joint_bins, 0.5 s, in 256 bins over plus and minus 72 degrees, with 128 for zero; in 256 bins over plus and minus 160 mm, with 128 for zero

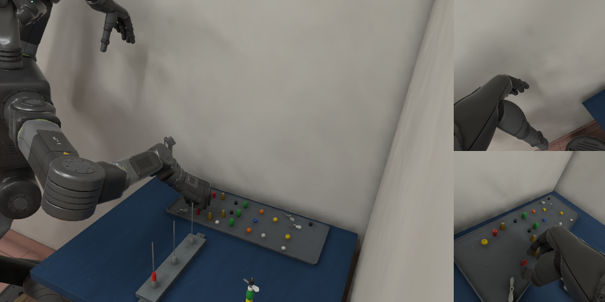R joints 84 89 -99 129 -143 56 -80, 417 -379 45, 18 24 -95, 82 -58 0, 12, tips 15 28 124, 15 66 125, 7 43 74, -10 40 66, -21 39 60. L joints 161 -11 -92 72 119 -115 105, 299 -96 469, 1 10 -99, -85 -52 -6, 96, tips 15 12 123, 21 -106 124, 4 -106 125, -13 -107 122, -28 -104 102. Torso joints 242. Base. Camera -31 -1172 693, 50 74 -45, 84 -54 6

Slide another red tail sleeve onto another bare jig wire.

124 126 126 125 123 124 132 18 128 129 129 128 128 129 127 128 129 127 128 129 128 129 128 128 128 128 128 128 128 128 255 128 128 128 128 128 128 128 128 128 128 128 128 128 128 128 128 128 128 128
